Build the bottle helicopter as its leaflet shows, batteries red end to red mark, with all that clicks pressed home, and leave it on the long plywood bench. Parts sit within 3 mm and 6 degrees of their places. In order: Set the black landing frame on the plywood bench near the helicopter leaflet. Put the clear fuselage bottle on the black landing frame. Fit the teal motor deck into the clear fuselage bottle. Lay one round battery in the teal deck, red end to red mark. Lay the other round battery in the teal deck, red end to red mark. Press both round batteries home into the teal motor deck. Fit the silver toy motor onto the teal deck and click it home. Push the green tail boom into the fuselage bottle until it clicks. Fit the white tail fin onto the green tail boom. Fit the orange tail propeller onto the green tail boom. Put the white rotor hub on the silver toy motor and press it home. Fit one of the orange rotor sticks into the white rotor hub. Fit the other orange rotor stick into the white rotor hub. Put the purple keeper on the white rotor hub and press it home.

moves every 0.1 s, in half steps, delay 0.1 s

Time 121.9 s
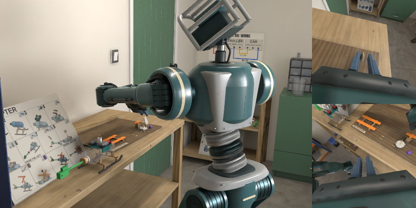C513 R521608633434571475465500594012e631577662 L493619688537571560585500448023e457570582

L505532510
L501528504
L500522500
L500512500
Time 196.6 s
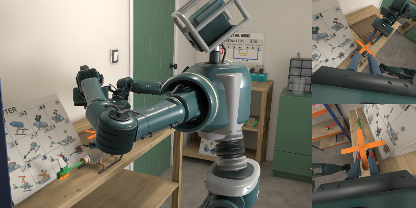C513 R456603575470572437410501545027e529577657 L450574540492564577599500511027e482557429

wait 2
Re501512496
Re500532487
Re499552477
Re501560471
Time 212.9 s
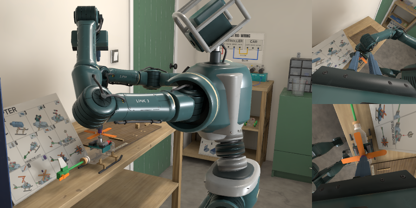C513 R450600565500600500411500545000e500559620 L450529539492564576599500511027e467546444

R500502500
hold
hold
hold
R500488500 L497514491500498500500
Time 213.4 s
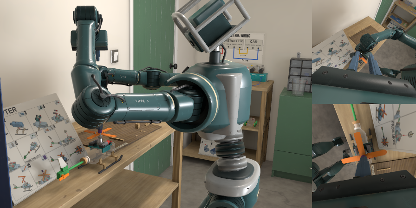C513 R450600565500600500411500545000e500559620 L450529539492564576599500511027e467546444

R500472500497500501540e501478504 L494530479500494500500
R501460503487500507500 L490548465498490499500
R504456508474500515500 L489562455498488499500
R509458513461500519500 L487574448496486499500
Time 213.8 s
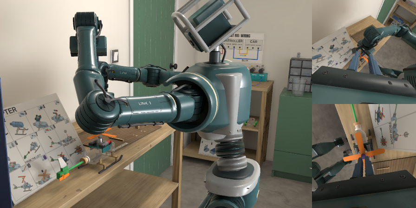C513 R450595565498600496411500545012e501556622 L449535535489564576599500515027e471549439

R510458514453498523500 L487582441496486499500
R508458515450498526500 L485584439496486499500
R508458515448500526500 L483584438496484499500
R508460515454500521500 L483584438496484499500
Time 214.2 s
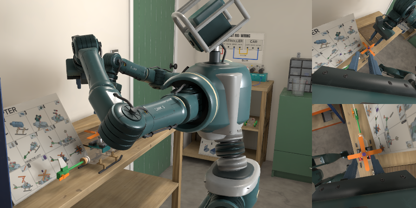C513 R452586568482592464410499545040e510563639 L446552523482566573597499525027e488553425

R507466513462498520500 L483584438496484501500
R506476508472498515500 L483584438496484501500
R504484508481500509500 L484584436496484499500e566492483
L484584436496484499500
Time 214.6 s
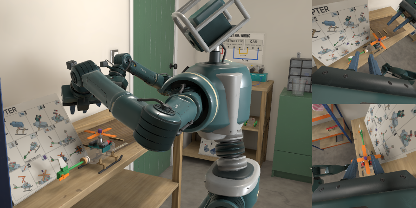C513 R454578571470574440410499545040e520572649 L442570510474568569593500536027e507550418

R500498500497500501500 L485582439496484499500
L488576444496486499500
L488564452496488499500
L490546465496492499500
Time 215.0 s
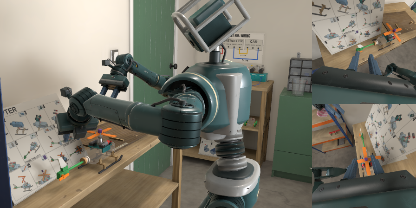C513 R454577571468571437411500545040e521574650 L440588497467569564589499546027e518548416

L494530477498494499500
L497516489
hold
hold
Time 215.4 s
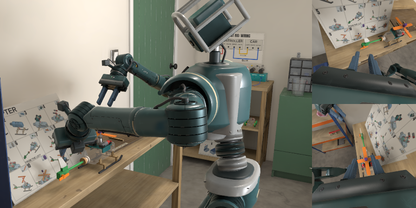C513 R454577572468571437411500545040e521574650 L438595492465570562587500550027e520547416

hold
hold
hold
hold
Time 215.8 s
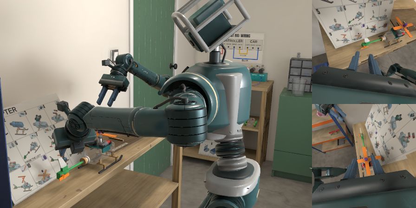C513 R454577572468571437411500545040e521574650 L438595492465570562587500550027e520547416

L502500501
hold
hold
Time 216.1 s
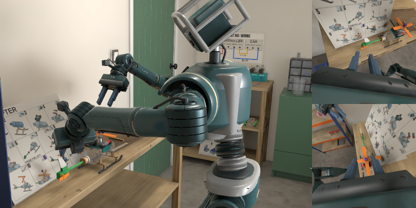C513 R454577572468571437411500545040e521574650 L438595492465570562587499550027e520547416

hold
hold
hold
hold
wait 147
done
